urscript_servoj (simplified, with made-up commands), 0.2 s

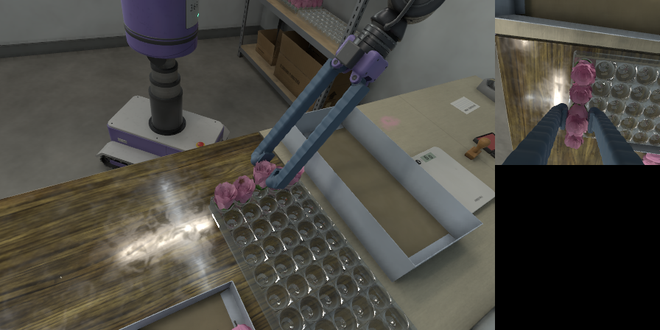R joints 36 61 70 -33 59 119, 600 -652 111, -34 -33 -88, 71 -71 0, 41. Torso joints 203. Camera 594 -1106 597, -7 67 -74, 95 27 16
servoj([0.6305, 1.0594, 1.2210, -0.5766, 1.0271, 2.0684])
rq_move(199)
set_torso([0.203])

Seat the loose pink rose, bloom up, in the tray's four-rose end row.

servoj([0.6306, 1.0781, 1.2206, -0.5824, 1.0098, 2.0795])
rq_move(203)
